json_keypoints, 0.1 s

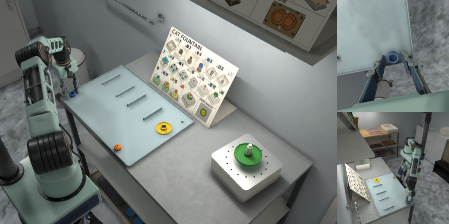R 364 569 30, 0 0 -100, -100 -4 0, 44. Base. Camera -137 -694 1205, 46 52 -72, 74 -67 -1
{"arm": {"points": [364.2, 568.7, 150.0, 396.3, 570.2, 30.1, 332.4, 567.5, 30.0]}, "base": [0.0, 0.0, 0.000]}

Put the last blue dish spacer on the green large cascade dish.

{"arm": {"points": [364.2, 568.7, 149.9, 383.8, 569.8, 29.9, 344.9, 568.1, 29.9]}, "base": [0.0, 0.1, 0.000]}
